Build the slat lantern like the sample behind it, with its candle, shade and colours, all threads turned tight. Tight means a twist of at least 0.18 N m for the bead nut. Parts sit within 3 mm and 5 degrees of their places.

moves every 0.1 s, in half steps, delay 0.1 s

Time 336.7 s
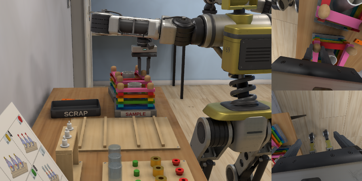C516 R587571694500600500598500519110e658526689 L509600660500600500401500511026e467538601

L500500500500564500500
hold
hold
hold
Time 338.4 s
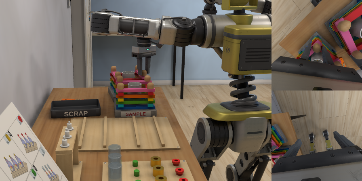C516 R587571694500600500598500519110e658527689 L508601660500600500442500419036e467537601

L500500500500392500500
L500500500500392500500e500496500
L500500500500392500500
L500500500500392500500
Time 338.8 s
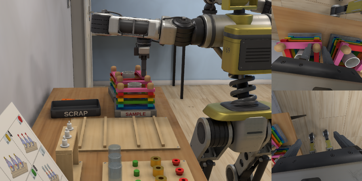C516 R587571694500600500598500519110e658526689 L508600660500600500509500400036e467537601

L500502500498392499500
L500500500498392499500
L500500500500392500500e502492501
L500500500500392500500
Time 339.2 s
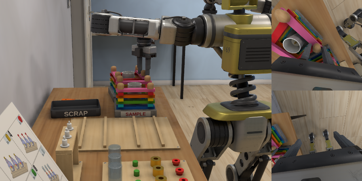C516 R587571694500600500598500519110e658526689 L509601660500600500579500438036e467538601

L500498500500392500500
L500500500500392500500
L500500500500392500500
L500500500500392500500
